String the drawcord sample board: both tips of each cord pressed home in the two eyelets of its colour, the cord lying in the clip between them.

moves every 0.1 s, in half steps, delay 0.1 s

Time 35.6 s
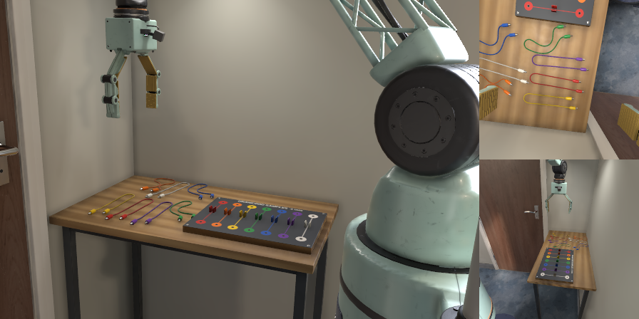C515 R428551558500600500468500405176e496402486

hold
B500504500
B500516500
B500531499
B500545499
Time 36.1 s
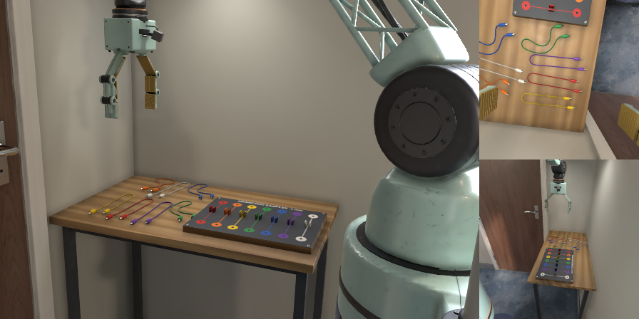C515 R427551555500600499468499405176e495402484

B499553499
B499555499
B500551499
B500541498
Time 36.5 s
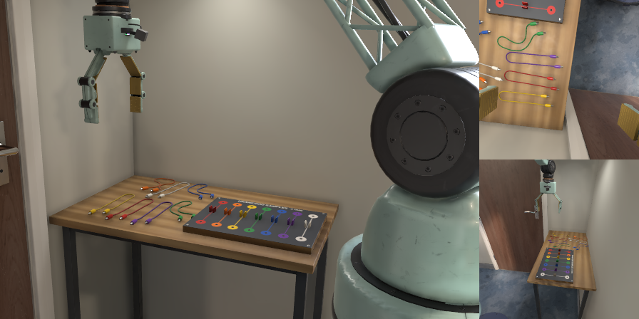C515 R421551535500600500468500405176e489402465

B499527499
B500512500
hold
hold
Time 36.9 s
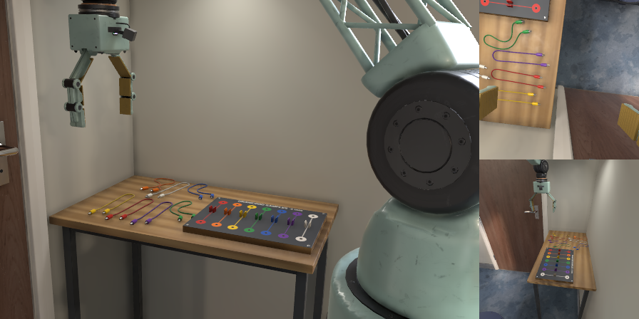C515 R418551526500600501468501405176e485401453

hold
hold
hold
hold
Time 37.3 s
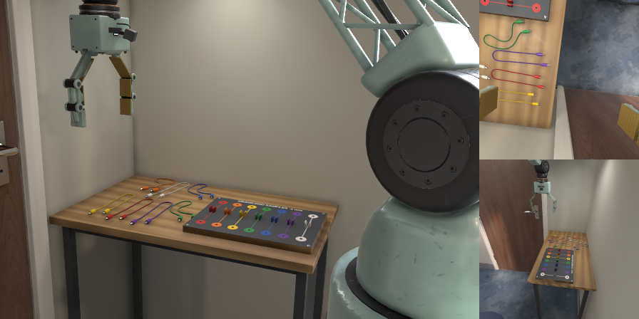C515 R418551526500600500468500405176e486402454

hold
R503500503500506500500
R507500508500514500500
R512498517500524500500
R516498523500536500500
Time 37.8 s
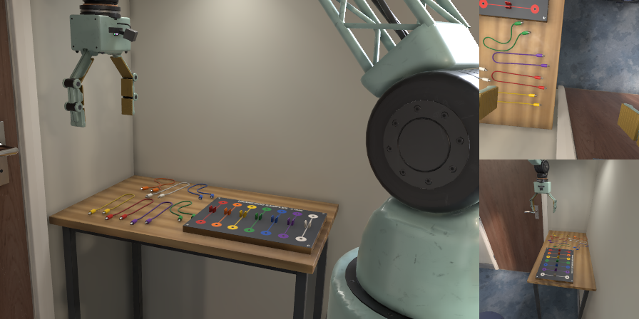C515 R419551527500600500464500407176e486402454

R523498528500548500500
R529498533500558500500
R534496537500562500500
R536496538500564500500
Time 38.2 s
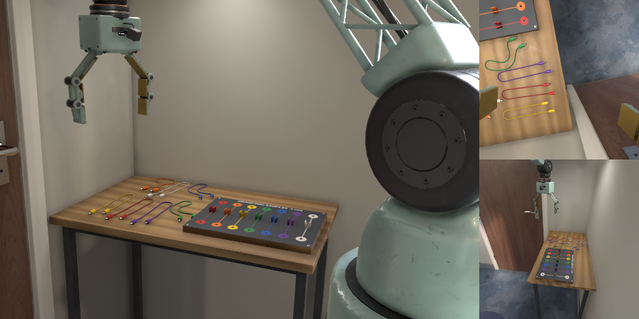C515 R423551532500600500435500424176e488402457

R534496537500564500500
R536496536501566498500
R535496535501564498500
R535498535501564498500
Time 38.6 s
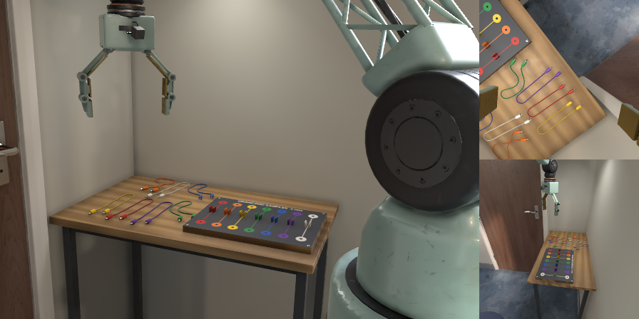C515 R430550539500600499410499456176e492403461

R535496534502564501500
R534496531502560501500
R531496525501552498500
R523498521501542498500
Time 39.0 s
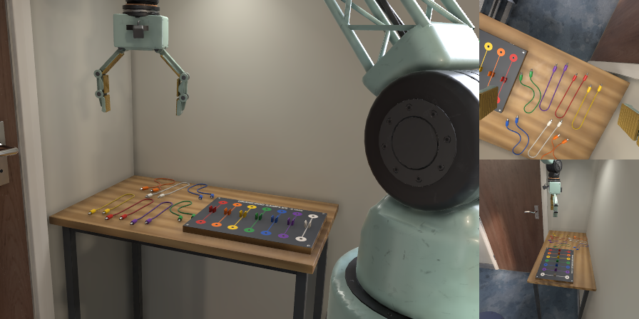C515 R438549547499600500400499508176e496403464

R516500514501528498500
R512498508501518498500
hold
R502502501500502500500
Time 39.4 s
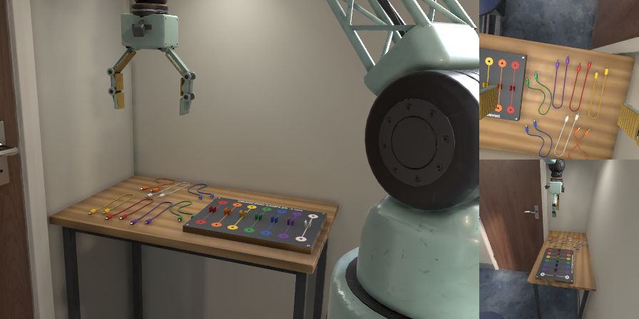C515 R442549550500600500405500531176e498403466

hold
hold
R499510508501500498460
R500524520503502499460
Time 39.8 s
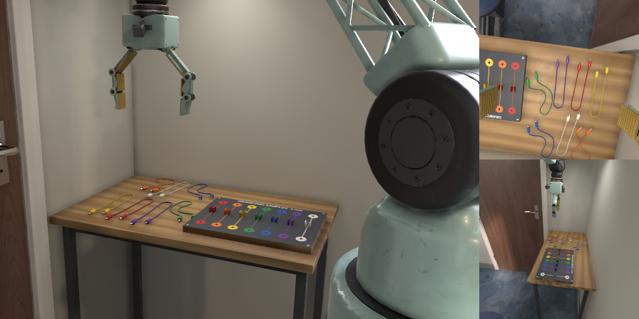C515 R442549550500600500405500532176e498403466

R502550538503504499460
R505570553503506499500
R502588569504506500460
R504596574504508500460
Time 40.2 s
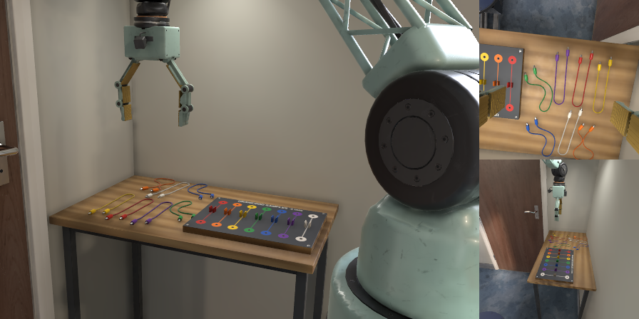C515 R442558557501600500406501534152e496410473

R507598578506508501460
R506602579508508501460
R503602580509508500460
R503602580509508500460
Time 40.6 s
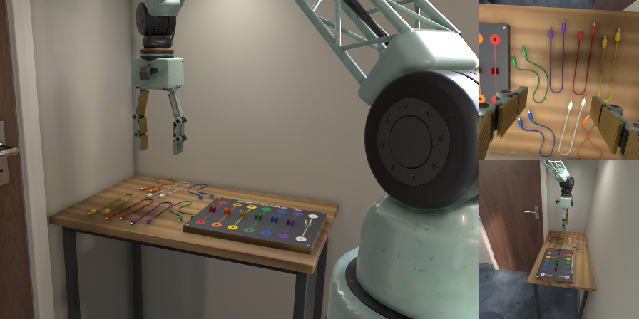C515 R443578573502600501408501539094e492427488

R504598579509508500460
R506592575509506500460
R503578567508504501469
R504562554508504501500
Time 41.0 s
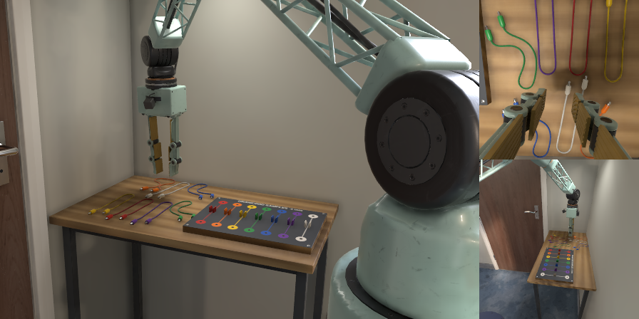C515 R444598589504600503410502545037e489447500

R502538538
R501522522
R501508512
hold
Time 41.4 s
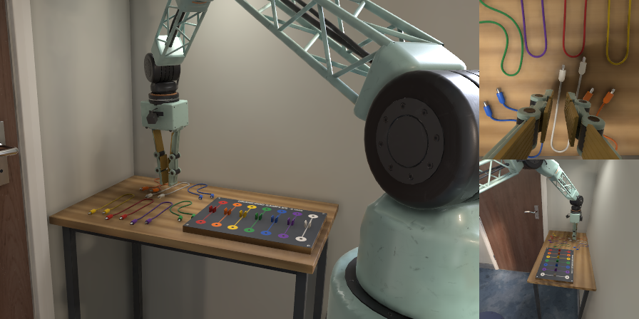C515 R445608597504600505411501546020e488458506

hold
hold
R490512482
R483526466
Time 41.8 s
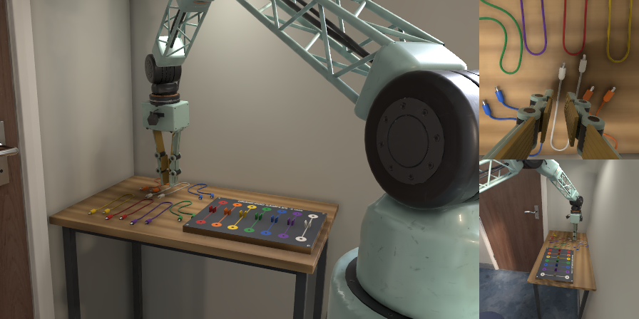C515 R445608597503600507411500546020e488457506

R484532468
R492528483
R498520495
R499514497
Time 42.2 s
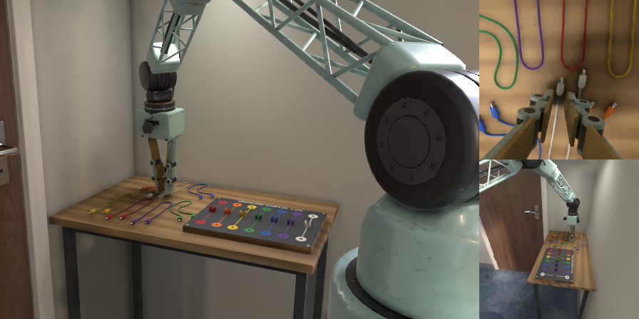C515 R442613592504600507411500546020e486457504

hold
R500502500
R500500500500500500489
hold
hold
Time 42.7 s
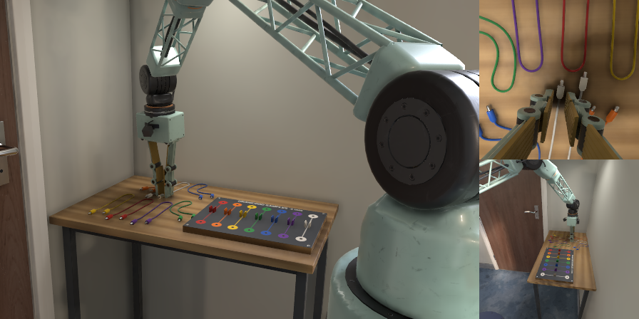C515 R442615592503600507411500546020e485458505

hold
hold
hold
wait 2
R501492503500500500495
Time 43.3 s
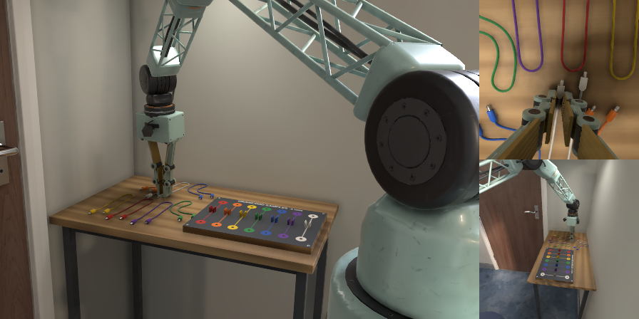C515 R442615592503600507411500546010e485458505

R504482511501500498495
R515460531506500496495
R525442551512500492500
R537420569518500490500
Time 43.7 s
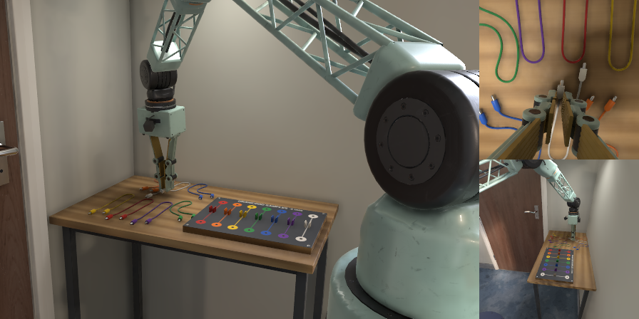C515 R443611595505600508411500546010e486457505

R543408581520500489500
R543400585523500488500
R533400583521500488500
R507396567518502489500
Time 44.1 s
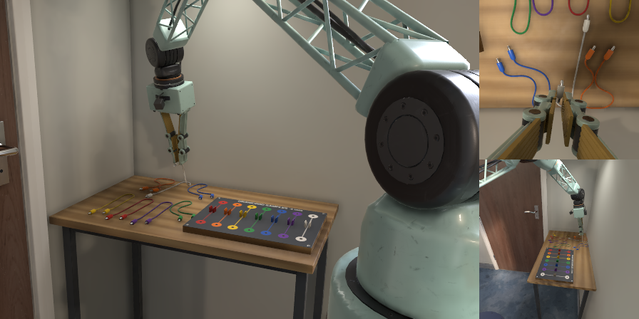C515 R452591612511597522411499546009e491450503

R480396544515502491500
R457396503511500494500
R446396465
R447396432503500497500
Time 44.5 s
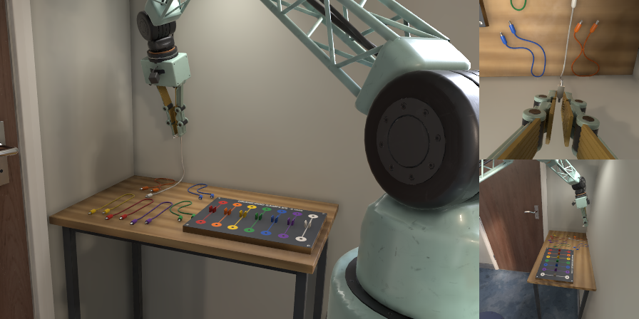C515 R448570618515595529411499546009e490445500

R449396418
R454400413
R452400412
R452402412
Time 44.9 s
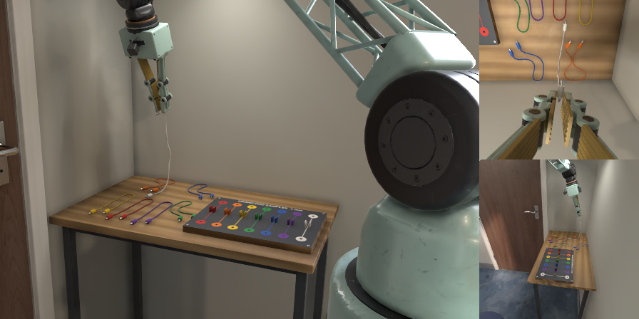C515 R438549601515594532411498546009e486428485

R455400414
R462394424
R472388437
R488392449
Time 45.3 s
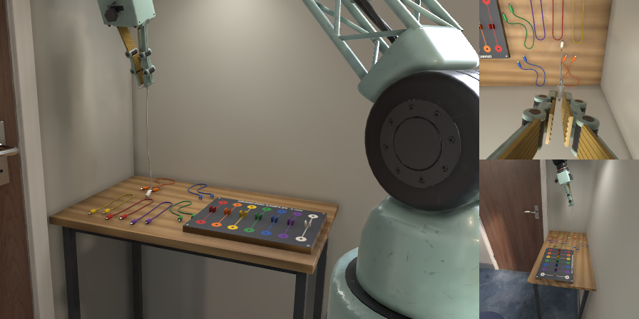C515 R429527585515594532411498546009e486414470

R505404456496504498500
R519434454496506498500
R528468442496508498500
R540490426498508499500
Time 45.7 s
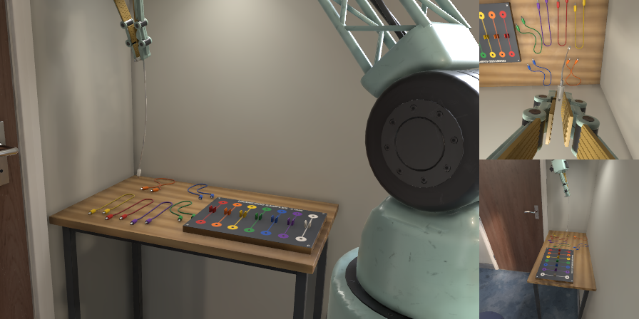C515 R430511576516594531412499548009e489404461

R547496410498510499500
R556496391496512498500
R561500379495514498500
R572498361495516498500
